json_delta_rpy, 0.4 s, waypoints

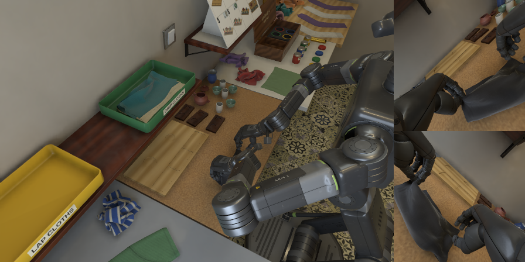R 385 -46 61, 5 3 -100, 98 17 5, 20, tips 13 29 123, 22 65 127, 4 63 126, -13 63 122, -28 65 109. L 401 137 71, 3 -3 -100, -98 20 -3, 0, tips 13 -50 120, 24 -54 125, 4 -58 125, -13 -50 122, -28 -52 109. Base. Camera 142 795 1047, 35 -60 -72, -87 -50 0

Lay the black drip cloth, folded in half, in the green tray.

{"right": {"position": {"x": -5.8, "y": 1.0, "z": -22.3}, "rotation": {"roll": -0.2, "pitch": -0.3, "yaw": -0.3}, "grip": 0.31, "thumb": {"thumb_x": 1.6, "thumb_y": -6.4, "thumb_z": 0.7}, "index": {"index_x": -1.6, "index_y": 6.4, "index_z": -1.4}, "middle": {"middle_x": -0.1, "middle_y": 8.2, "middle_z": -0.9}, "ring": {"ring_x": 0.0, "ring_y": 8.6, "ring_z": 0.0}, "little": {"little_x": -0.1, "little_y": 8.6, "little_z": 0.1}}, "left": {"position": {"x": 0.5, "y": 0.0, "z": -0.5}, "thumb": {"thumb_x": 6.0, "thumb_y": -21.9, "thumb_z": -13.1}, "index": {"index_x": -4.4, "index_y": 17.5, "index_z": -8.3}, "middle": {"middle_x": 0.9, "middle_y": 10.7, "middle_z": -5.1}, "ring": {"ring_x": 0.0, "ring_y": -1.7, "ring_z": 0.0}, "little": {"little_x": 0.1, "little_y": 0.0, "little_z": 0.0}}, "base": {"forward": -0.1, "left": -0.2, "turn_left": 0.0}}
